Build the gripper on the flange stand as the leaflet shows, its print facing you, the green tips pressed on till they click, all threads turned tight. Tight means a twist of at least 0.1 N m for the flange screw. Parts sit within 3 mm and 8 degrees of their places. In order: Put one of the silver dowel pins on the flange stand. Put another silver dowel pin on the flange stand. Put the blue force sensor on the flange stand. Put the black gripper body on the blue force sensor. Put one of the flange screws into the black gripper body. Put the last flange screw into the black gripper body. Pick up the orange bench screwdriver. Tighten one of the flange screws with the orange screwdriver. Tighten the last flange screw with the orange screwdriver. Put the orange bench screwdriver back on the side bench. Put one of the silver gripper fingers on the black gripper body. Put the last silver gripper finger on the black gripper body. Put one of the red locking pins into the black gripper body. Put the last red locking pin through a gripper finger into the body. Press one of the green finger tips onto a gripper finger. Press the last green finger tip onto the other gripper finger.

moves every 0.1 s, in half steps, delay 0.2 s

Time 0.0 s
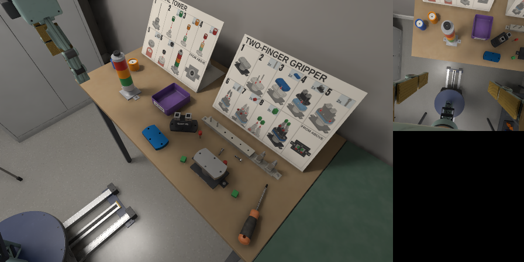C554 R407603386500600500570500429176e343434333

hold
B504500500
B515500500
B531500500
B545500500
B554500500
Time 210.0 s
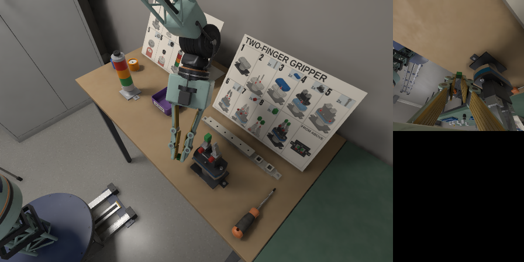C554 R489648338479582447596506472017e437489359

R499414421549494532500
R507422433554490527500
R516434448556484522500
R524442460561480515500
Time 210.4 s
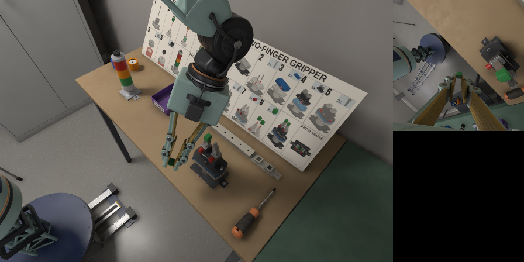C554 R487629321463588472593534483017e434475333

R533452475561478509500
R540460487565474502500
R552470501567470496500
R560478513567468490500
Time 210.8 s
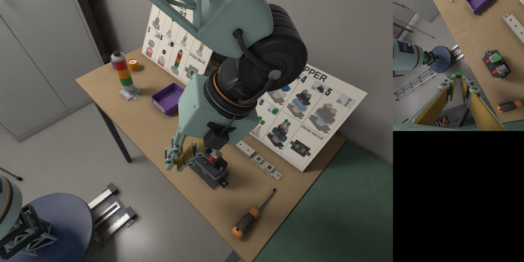C554 R492618314456590503589543514017e434472312

R570490526568466484500
R575500539568464479500
R579508545565466476500
R573516549557470474500
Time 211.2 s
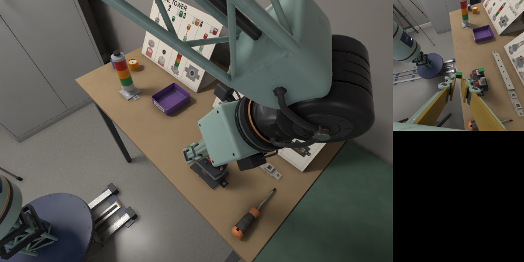C554 R503614317458586528584526547017e438478300

R553520538543480477500
R535522526529490484500
R519518512517498490500
R508514506507500494500
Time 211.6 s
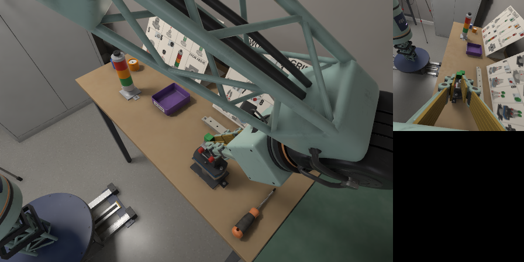C554 R517616325461578549572492569017e447492294

hold
hold
hold
R500502500
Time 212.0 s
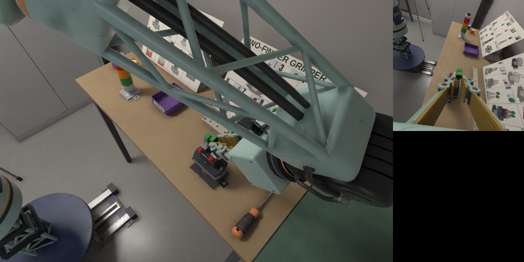C554 R519619327464576554570484569017e449495292

R500504500
R502508501498500499500
hold
R500504500
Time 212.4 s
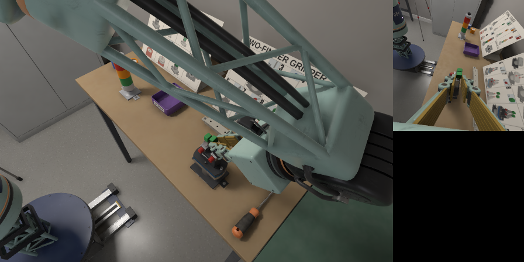C554 R519619327464576554570484569017e449494293

R500502500
R502502501
R504502500
R504502500500500504500
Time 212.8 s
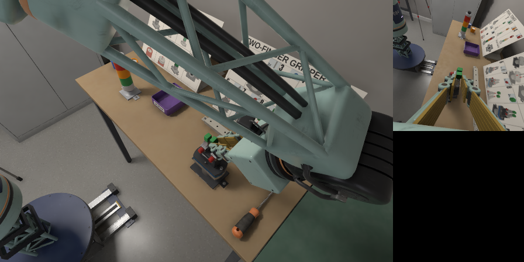C554 R519620327464576554570484570017e449495293

R503504499503500514500
R503508499505500524500
R504512500508500532500
R504512502510500533500
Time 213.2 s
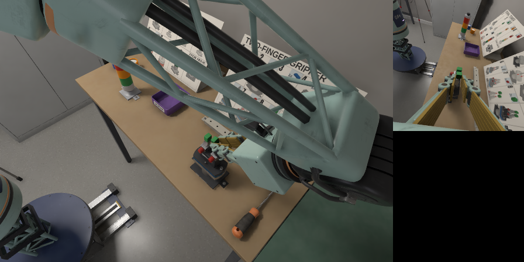C554 R520620327460574554571488569017e451498293

R502510501509500525500
R498510499506502516500
hold
hold
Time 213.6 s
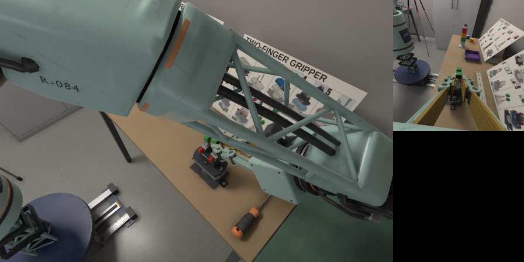C554 R521622327448564556572498569017e459516291

hold
R500504500
R500508500
R500514500
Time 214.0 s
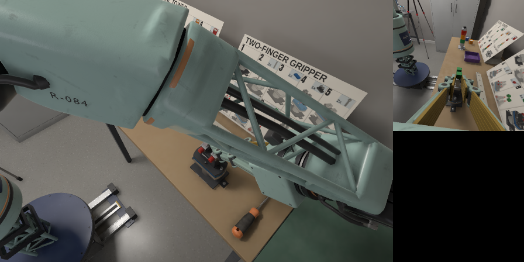C554 R520622327446562558573499569017e460519291

R501516498
R501516498
R501516498
R500516500
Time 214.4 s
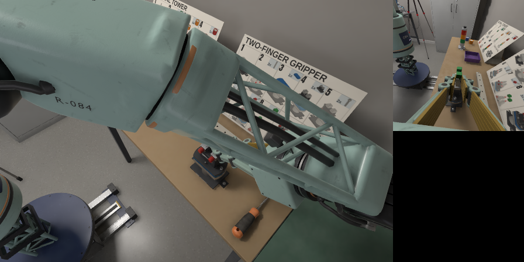C554 R520623327446561558573499569017e461520290

R500512500
hold
hold
R500500500500500500500
hold
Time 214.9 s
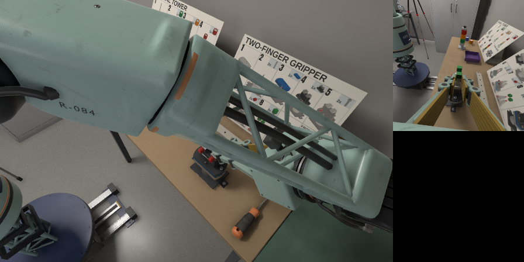C554 R520624327446561558573499569017e461521290

hold
hold
R500502500500500500513
hold
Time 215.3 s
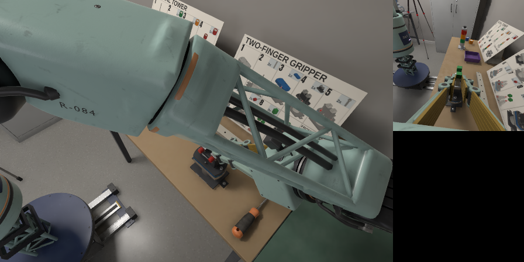C554 R520624327446561558573499569017e461521290

hold
hold
R501496498
R503490499498500499500
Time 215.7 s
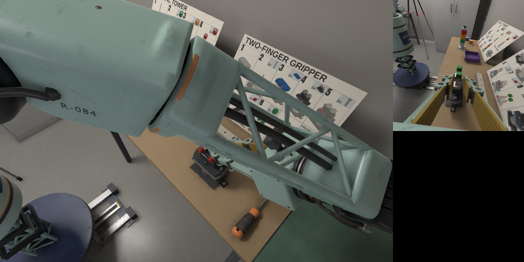C554 R520625327446561558573499569030e461521290

R503478497495498496500
R501458498491498492500
R498444499483496484540
R497440501476492475540
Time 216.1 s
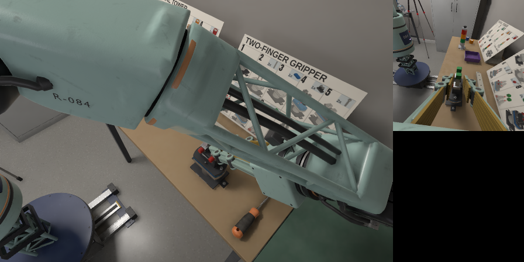C554 R521622327447563557572499569030e460519291

R498446504470488468540
R497450503466486463540
R496452505465482461540
R496450505464478458540
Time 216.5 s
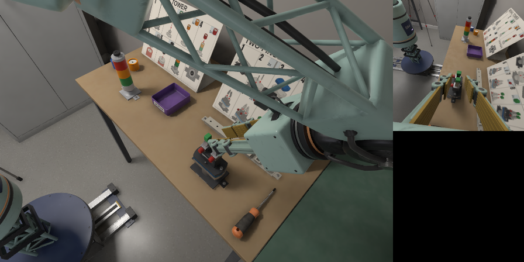C554 R520611327457579543568498573049e451498297

R498452506462474456540
R496448505463470454540
R496448505466468453540
R496456505473472462540
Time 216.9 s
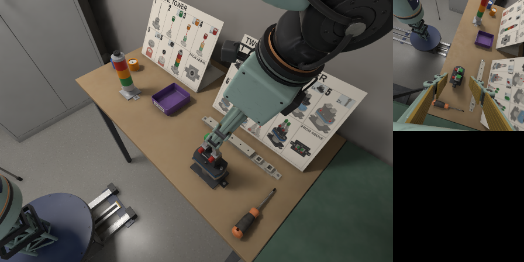C554 R520601328477596518556497583070e435473309

R496470505481480472540
R502490501490490487527
hold
R503502499498500499500
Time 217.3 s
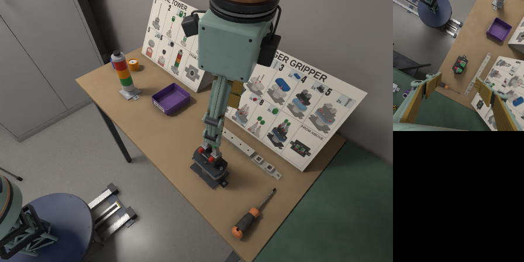C554 R519594328499600501540499592110e416454318

hold
hold
R500500500
hold
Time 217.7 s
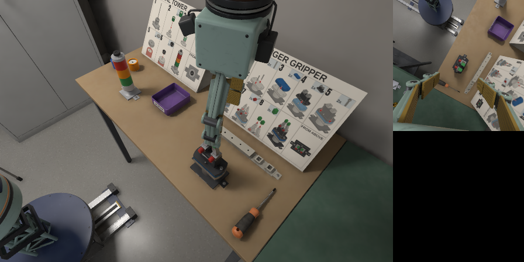C554 R519593329500600500540500592120e415453318

hold
hold
hold
hold
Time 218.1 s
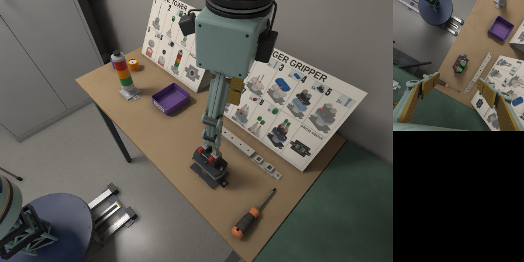C554 R519593329500600500540500592120e415453318

hold
hold
hold
hold
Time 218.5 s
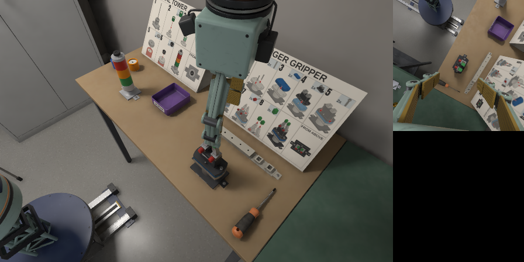C554 R519594329500600500540500592120e415453318

done
